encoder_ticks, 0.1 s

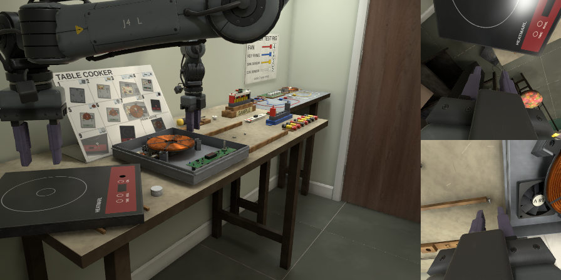R joints 52 71 -122 83 -22 -5 -34, 238 -539 852, 0 0 -100, 69 73 0, 28. L joints 32 -6 -12 56 -32 -88 -41, 573 81 977, 0 0 -100, -100 -7 0, 40. Torso joints 655. Base. Camera 362 690 1195, -15 -94 -30, -99 15 2
2642,2861,663,2994,1803,1992,1659,28,2412,1977,1909,2680,1689,1048,1585,40,655,0,0,2048

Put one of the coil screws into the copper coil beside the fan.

2616,2826,662,2952,1826,2004,1655,12,2412,1977,1909,2680,1689,1048,1585,40,655,0,0,2048
